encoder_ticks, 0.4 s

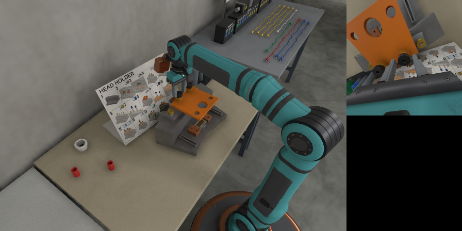R joints -18 -6 101 0 85 -2, 572 166 230, 0 0 -100, -34 94 0, 44. Base. Camera -211 488 949, 65 -24 -72, -35 -94 1
1842,1982,3193,2045,3016,2026,44,0,0,2048

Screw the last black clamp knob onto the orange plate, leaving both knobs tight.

1841,1982,3202,2045,3006,2031,4,0,0,2048
